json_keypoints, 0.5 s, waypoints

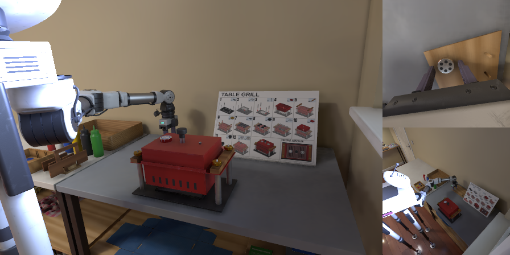R 841 218 30, 0 -1 -100, 97 24 0, 56. Base. Camera 34 -621 423, 73 63 -28, 64 -77 -6
{"arm": {"points": [841.1, 218.8, 149.9, 804.4, 209.0, 29.9, 878.2, 226.8, 29.9]}, "base": [0.0, 0.0, 0.000]}

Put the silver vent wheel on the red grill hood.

{"arm": {"points": [841.0, 218.6, 142.9, 823.8, 213.6, 22.9, 858.8, 222.1, 22.9]}}
